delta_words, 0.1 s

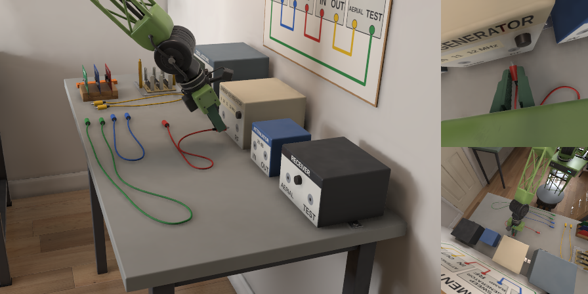R 13 502 1250, 46 87 17, 34 0 -94, 12. Base. Camera 1344, 1 40 92, 100 -2 0

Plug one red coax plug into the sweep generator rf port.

R right 3 down 1 tipaway 0 close 12 B500500500
